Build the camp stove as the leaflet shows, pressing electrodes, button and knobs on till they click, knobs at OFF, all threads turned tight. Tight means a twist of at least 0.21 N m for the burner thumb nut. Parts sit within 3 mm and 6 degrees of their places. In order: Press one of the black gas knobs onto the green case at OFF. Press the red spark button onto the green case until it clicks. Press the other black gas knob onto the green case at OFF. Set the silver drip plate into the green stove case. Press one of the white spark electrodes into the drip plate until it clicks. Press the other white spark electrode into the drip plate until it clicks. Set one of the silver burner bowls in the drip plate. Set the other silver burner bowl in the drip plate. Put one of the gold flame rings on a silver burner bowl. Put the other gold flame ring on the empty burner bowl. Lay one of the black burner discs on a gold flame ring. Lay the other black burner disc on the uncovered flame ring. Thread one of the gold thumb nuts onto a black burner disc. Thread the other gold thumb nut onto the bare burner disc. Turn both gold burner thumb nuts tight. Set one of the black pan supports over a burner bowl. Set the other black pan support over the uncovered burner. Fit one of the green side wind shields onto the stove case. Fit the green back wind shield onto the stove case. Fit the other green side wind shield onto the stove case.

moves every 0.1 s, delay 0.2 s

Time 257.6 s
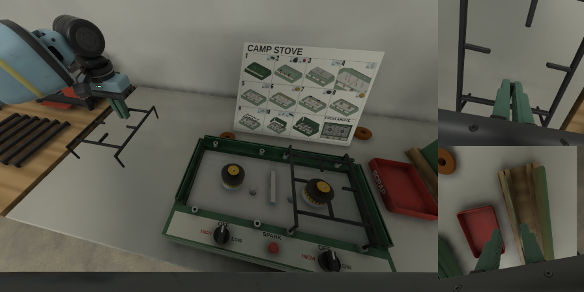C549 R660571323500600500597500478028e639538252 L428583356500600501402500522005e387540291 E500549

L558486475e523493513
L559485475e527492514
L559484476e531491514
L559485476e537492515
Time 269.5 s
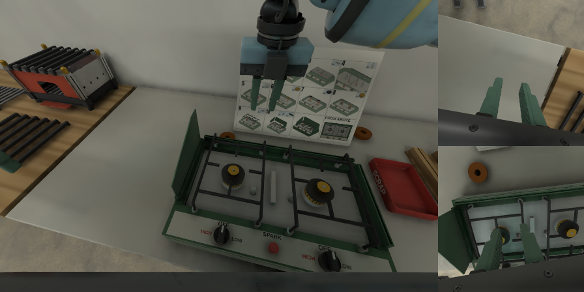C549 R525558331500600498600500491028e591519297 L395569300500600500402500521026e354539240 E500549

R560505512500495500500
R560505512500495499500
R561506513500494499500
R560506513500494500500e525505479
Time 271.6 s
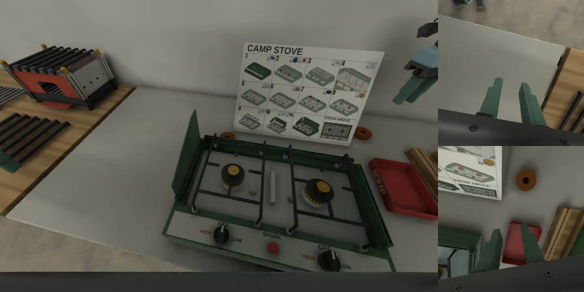C549 R622567351499600499598501520028e624530277 L395569300500600500402500521026e353539240 E500549

B498501461
B498501448
B498501438
B498501432
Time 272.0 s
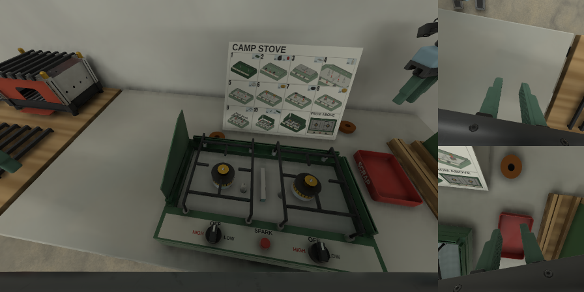C549 R622567351499600499598501520028e623530279 L396569300500600500402500522026e353539237 E500549

B498501430
B498501433
B498501440
B498501450
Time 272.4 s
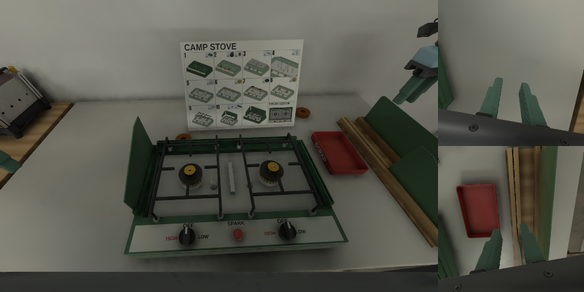C549 R622567351499600499598501520028e622530280 L395569300500600500402500521026e353539236 E500549

B499501465
B500500480
hold
hold
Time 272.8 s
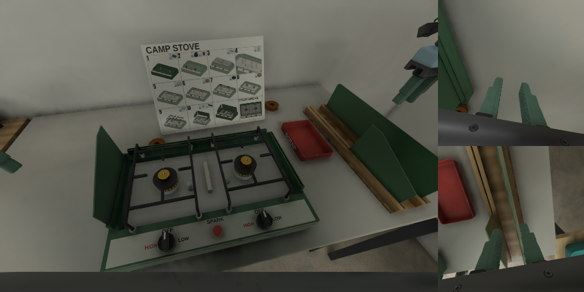C549 R622567351499600500598501520028e623530278 L395569300500600500402500521026e353539239 E500549

hold
hold
hold
hold
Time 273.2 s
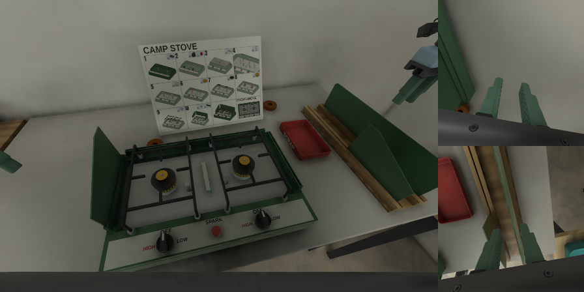C549 R622567351499600499598501520028e624530277 L395569300500600500402500521026e354539240 E500549

R500512501
R501525501501499500500
R501536501
R501540501
R500540501
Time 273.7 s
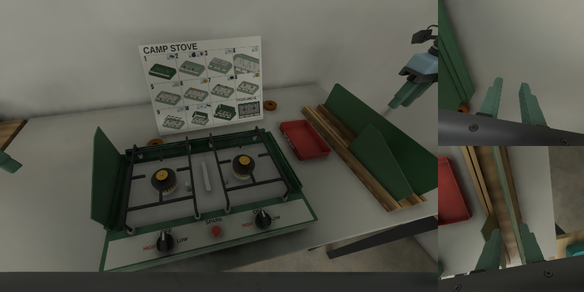C549 R622573351499600500598501520028e625533276 L396569300500600500402500521026e354539240 E500549

R500536501
R500529500
R501520500500500499500
R501509500
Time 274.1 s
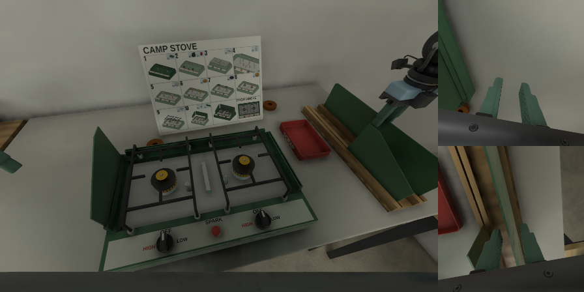C549 R622589351499600500598501520028e626539275 L395569300500600500402500521026e353539240 E500549

hold
hold
R500500500500500500472
hold
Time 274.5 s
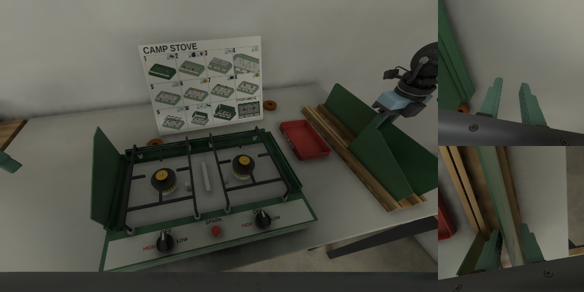C549 R622595351500600500598500520028e627542275 L395569300500600500402500521026e353539240 E500549

hold
hold
R499498500
R499487500
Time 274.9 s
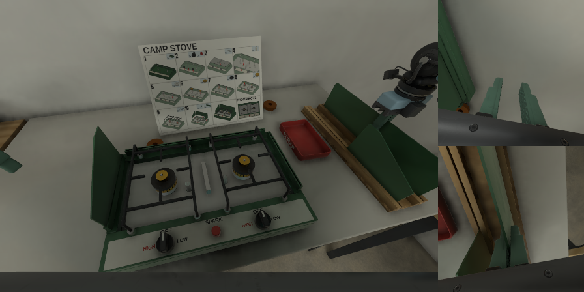C549 R622595351500600500598500520002e627542275 L395569300500600500402500521026e353539240 E500549

R499473500
R498460499
R495452499
R490451499
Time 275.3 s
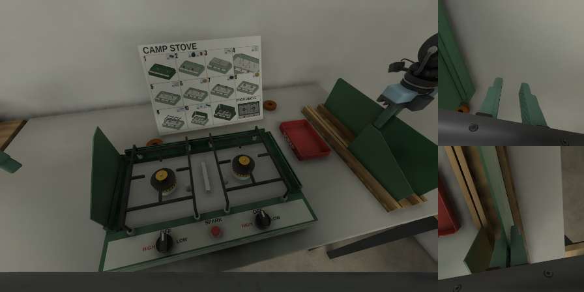C549 R622587351500600500598500520002e626540275 L395569300500600500402500521026e353539239 E500549

R485453499e493479505
R478457498e493480504
R471461497e491482506
R464467497500497500500e490482505
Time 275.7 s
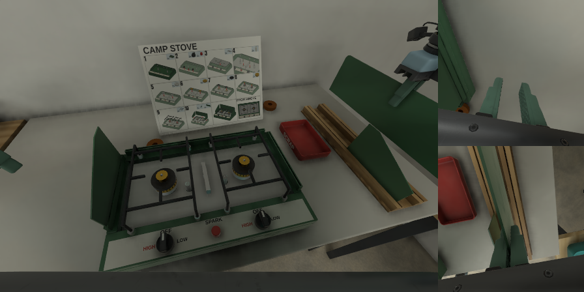C549 R617567351500600500598500520002e624532277 L395569300500600500402500521026e353539240 E500549

R459470497500492500500e489479504
R451475496500482500500e487477505
R445479496500474500500e485477505
R441486495500472500500e483481508
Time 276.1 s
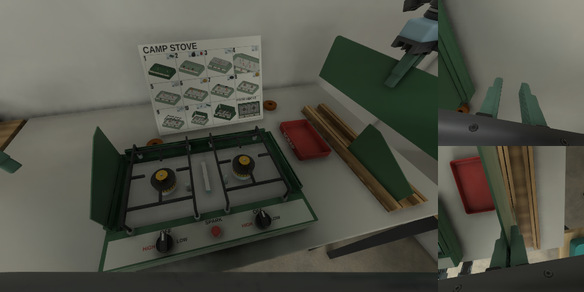C549 R600553349500600500596500529002e620523279 L395569300500600500402500521026e353539239 E500549

R440491495500473500500e481487511
R439495496500475500500e478493515
R439498496499478500500e474494517
R438502495499479500500e472495517
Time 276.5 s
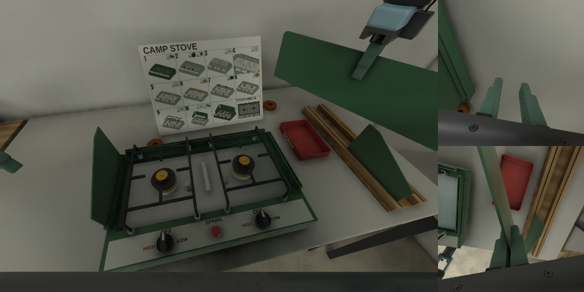C549 R574548347500600500575500566002e612515283 L395569300500600500402500521026e353539240 E500549

R439503495500480500500
R439504495500480501500
R439504496500480501500
R439505496500480500500
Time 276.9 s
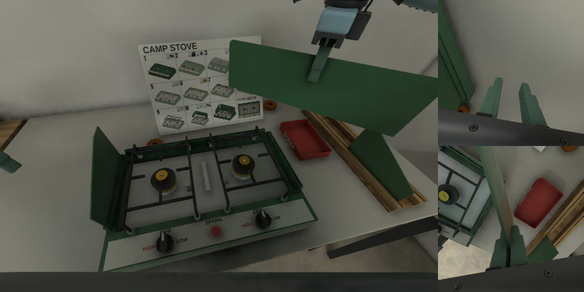C549 R547549345500600500551500586002e600513290 L395568300500600500402500521026e353539240 E500549

R440505496500481500500
R438505495500481500500e454497512
R439505495500481500500
R439505495500480500500
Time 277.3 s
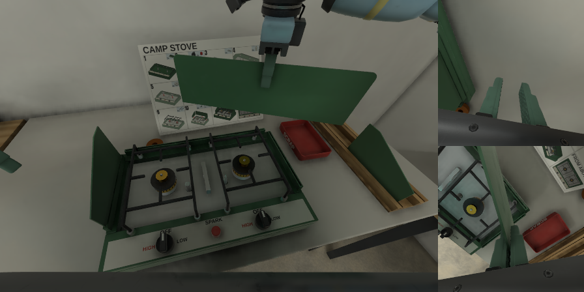C549 R521552343500600499522501597002e583513298 L395568300500600500402500521026e353539240 E500549

R440508495500479500500
R446512496501481500500
R454519496501483500500
R468527497500490500500
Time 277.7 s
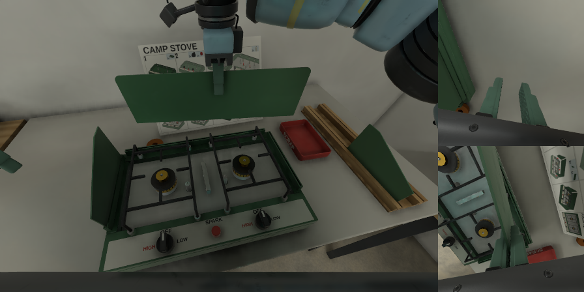C549 R495555341500600499492501600002e561514301 L396569300500600500402500521026e354539240 E500549

R482531499
R494526501
R499518501
R501509500
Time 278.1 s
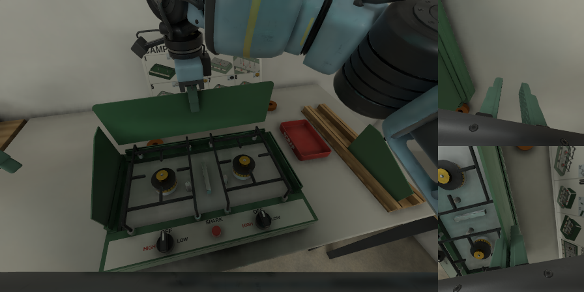C549 R482567340500600499480501598002e548520302 L396569300500600500402500521026e354539240 E500549

hold
hold
R503499501500499500500
R506499504499499499500
R507499504
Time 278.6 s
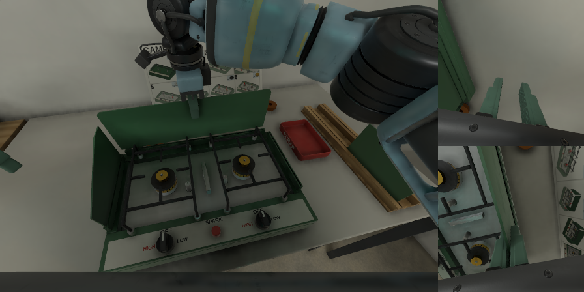C549 R482571340500600500480500598002e549523303 L395569300500600500402500521026e353539240 E500549

R505499503
R503501502
R501503500
R499503499
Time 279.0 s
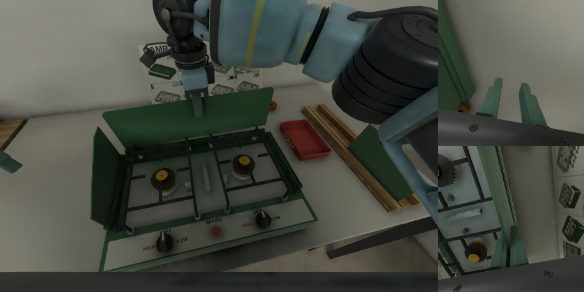C549 R485571342501600499479502598002e550523303 L395569300500600500402500521026e353539239 E500549

R499502498
R499501497
R499500496
R498500498
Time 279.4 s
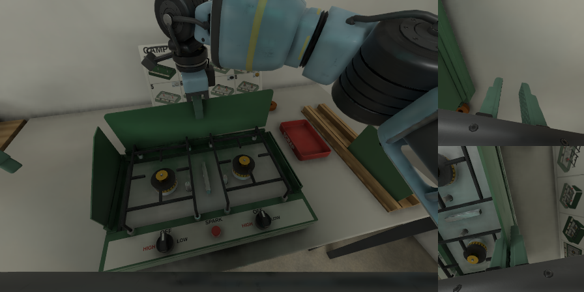C549 R485573341501600499479501598002e550524303 L395569300500600500402500521026e353539239 E500549

R497502500
R498507499
R500511497501499500500
R502513497500499502500
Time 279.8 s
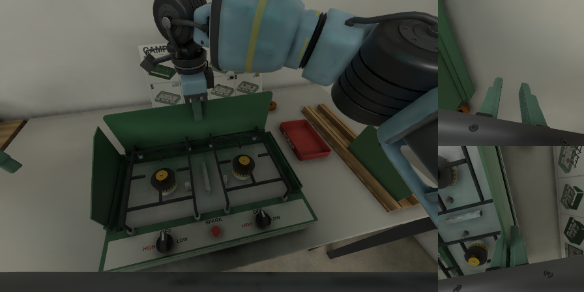C549 R484573341501600499480501598002e550524303 L395569300500600500402500521026e353539240 E500549

R503513498499499504500
hold
R501503498498499500500
hold
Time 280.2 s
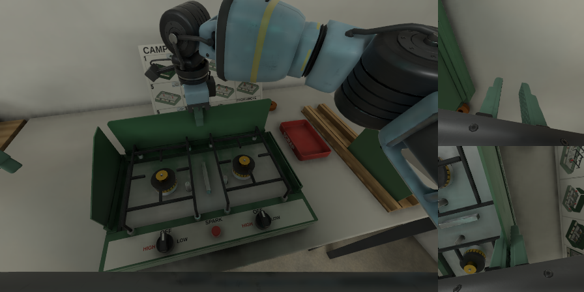C549 R485579341498600501479499598003e554527304 L395569300500600500402500521026e354539239 E500549

hold
R500502498499500500526
hold
R501502499
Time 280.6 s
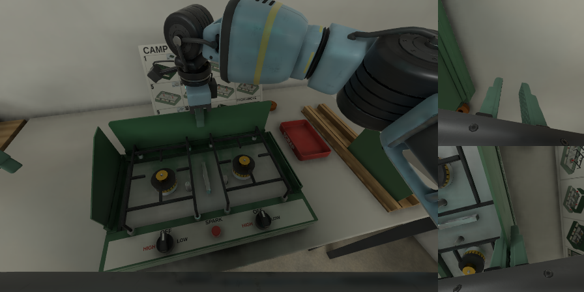C549 R485579341497600501479499598002e554527305 L395569300500600500402500521026e353539240 E500549

hold
R500498500
R500487500
R500473499
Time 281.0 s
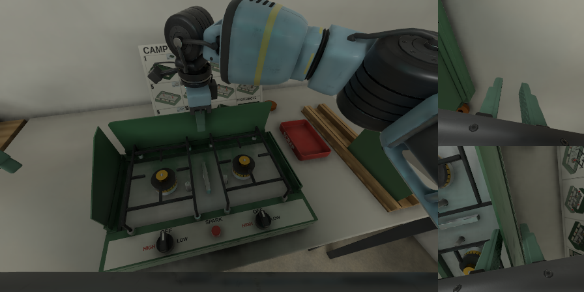C549 R485580340497600500479499598028e554528305 L395569300500600500402500521026e353539240 E500549

R501461499
R505456498
R520461497500505500500e516476494
R537472495499511500500
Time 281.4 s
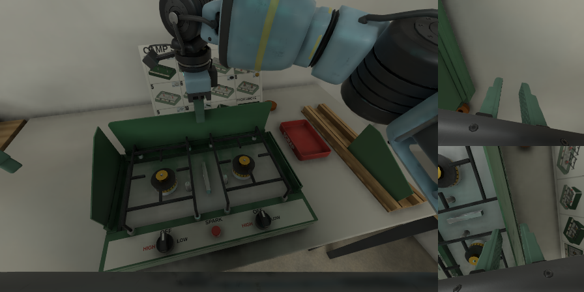C549 R485569340497600500479500598028e553522303 L395569300500600500402500521026e353539240 E500549

R553486493499519500500
R560497492499524500500
R563506491499525500500
R562509491499524500500
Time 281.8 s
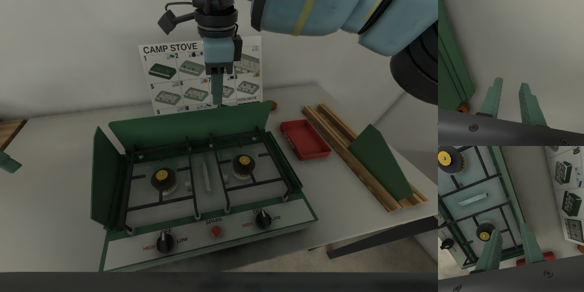C549 R500556338497600500495500600028e567515301 L395569300500600500402500521026e354539240 E500549

R561510491499523500500
R562511491499523500500e554506478
R563511491499522499500e550506475
R563509491499522499500e548507471
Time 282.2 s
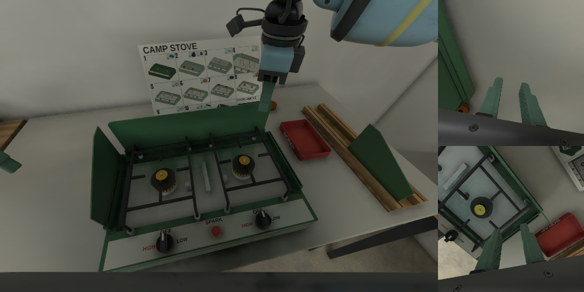C549 R527559334497600500531501595028e593517296 L395569300500600500402500521026e353539239 E500549

R562510491499523500500
R561509492500523500500
R562510492500522499500
R562510491500522499500
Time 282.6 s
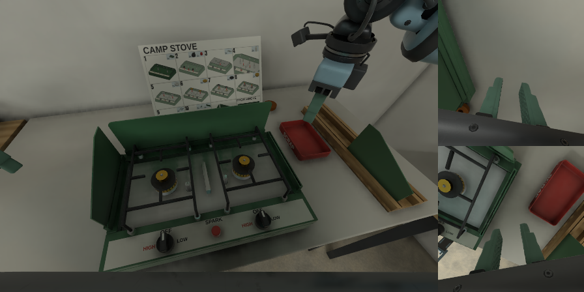C549 R554564331498600499562502579028e614520283 L395569300500600500402500521026e353539240 E500549

R563510491499523500500e530512464
R562509491499522500500e526511464
R560509491500522499500e522512466
R557509492500521499500e518512469
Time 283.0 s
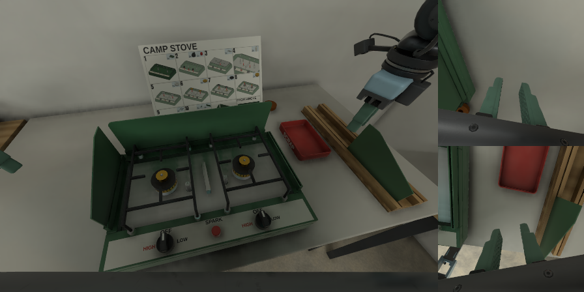C549 R581568327498600499585502553028e630526268 L395569300500600500402500521026e353539240 E500549

R546507494500517500500e512508477
R531504495500511500500
R516502498500505499500
hold
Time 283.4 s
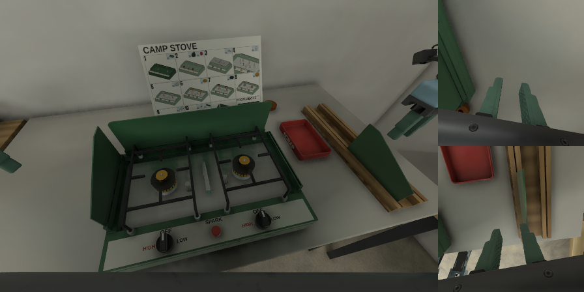C549 R605572323498600500597502526028e637531255 L395568300500600500402500521026e353539240 E500549

hold
hold
R501510501500501499500
R502521503
